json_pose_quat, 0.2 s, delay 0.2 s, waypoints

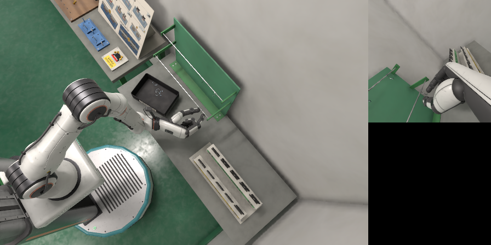R 702 -117 164, 99 -1 -15, -1 -100 0, 3, tips 21 49 176, 23 85 178, 9 62 105, -14 57 93, -30 56 84. Base. Camera 434 -340 1186, 18 22 -96, 79 -61 0
{"arm": {"position": [0.702, -0.117, 0.164], "rotation": [0.004, 0.758, -0.001, 0.652], "gripper": 0.003, "thumb": [0.021, 0.049, 0.176], "index": [0.023, 0.085, 0.178], "middle": [0.009, 0.062, 0.105], "ring": [-0.014, 0.057, 0.093], "little": [-0.030, 0.056, 0.084]}, "base": [0.000, 0.000, 0.000]}

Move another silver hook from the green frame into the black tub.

{"arm": {"rotation": [0.006, 0.757, 0.000, 0.653], "gripper": 0.000, "thumb": [0.021, 0.057, 0.176], "index": [0.024, 0.075, 0.178], "middle": [0.009, 0.062, 0.104], "ring": [-0.014, 0.058, 0.093], "little": [-0.030, 0.056, 0.083]}}
